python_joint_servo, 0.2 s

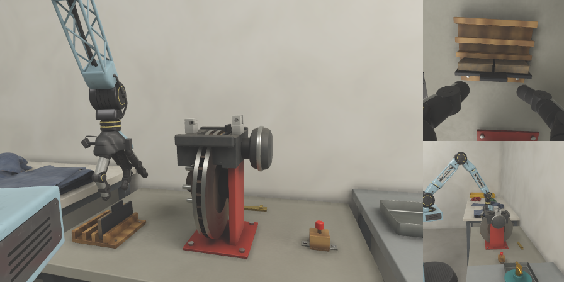R joints 2 36 -6 111 6 33 12, 670 -71 149, 0 0 -100, 92 -39 0, 67, tips 0 -46 176, 30 124 157, 0 44 178, -30 123 159. Torso joints 474. Base. Camera -198 -277 414, 98 -10 -15, -11 -99 -2
arm.servo_j([0.037, 0.636, -0.097, 1.940, 0.099, 0.572, 0.205])
arm.gripper.move(0.067)
arm.move_thumb(0.000, -0.046, 0.176)
arm.move_index(0.030, 0.124, 0.157)
arm.move_middle(0.000, 0.044, 0.178)
arm.move_ring(-0.030, 0.123, 0.159)
torso.move(0.474)
base.move(0.000, 0.000, 0.000)

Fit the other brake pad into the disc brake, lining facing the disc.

arm.servo_j([0.042, 0.673, -0.090, 1.942, 0.103, 0.531, 0.198])
arm.gripper.move(0.044)
arm.move_thumb(0.000, -0.040, 0.175)
arm.move_index(0.030, 0.122, 0.159)
arm.move_middle(0.000, 0.033, 0.176)
arm.move_ring(-0.030, 0.123, 0.158)
